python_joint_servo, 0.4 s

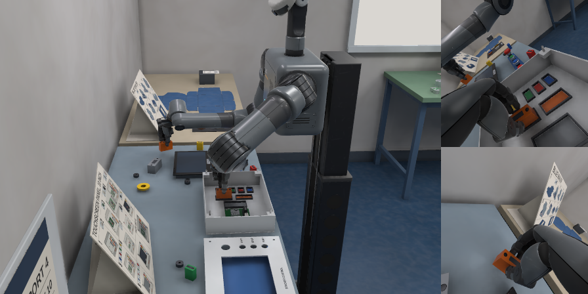R joints 3 25 -6 93 -10 -80 73, 525 -447 76, 1 -1 -100, 46 -89 2, 17, tips 17 30 123, 25 64 124, 6 64 124, -14 43 56. L joints 56 47 -108 124 24 -27 27, 282 -41 54, -2 -2 -100, 1 100 -2, 24, tips 17 -26 123, 25 -67 125, 6 -67 124, -13 -42 57. Torso joints 760. Base. Camera 400 1525 928, -6 -91 -41, -100 6 1
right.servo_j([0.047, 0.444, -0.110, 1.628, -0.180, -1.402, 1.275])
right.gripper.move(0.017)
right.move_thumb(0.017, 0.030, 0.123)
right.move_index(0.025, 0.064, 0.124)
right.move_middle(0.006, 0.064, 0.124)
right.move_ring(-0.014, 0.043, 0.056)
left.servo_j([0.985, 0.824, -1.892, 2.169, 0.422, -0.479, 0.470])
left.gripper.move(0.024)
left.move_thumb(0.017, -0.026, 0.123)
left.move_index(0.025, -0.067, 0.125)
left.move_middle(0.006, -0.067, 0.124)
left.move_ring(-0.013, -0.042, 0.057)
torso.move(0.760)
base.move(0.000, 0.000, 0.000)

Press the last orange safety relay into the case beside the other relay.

right.servo_j([-0.165, 0.524, -0.204, 1.954, -0.061, -1.255, 0.979])
right.gripper.move(0.002)
right.move_thumb(0.019, 0.049, 0.117)
right.move_index(0.024, 0.055, 0.121)
right.move_middle(0.006, 0.054, 0.120)
right.move_ring(-0.013, 0.042, 0.056)
left.servo_j([1.153, 0.954, -1.899, 2.361, 0.516, -0.510, 0.513])
left.gripper.move(0.030)
left.move_thumb(0.017, -0.023, 0.123)
left.move_index(0.025, -0.070, 0.125)
left.move_middle(0.006, -0.070, 0.124)
left.move_ring(-0.013, -0.040, 0.066)
torso.move(0.761)
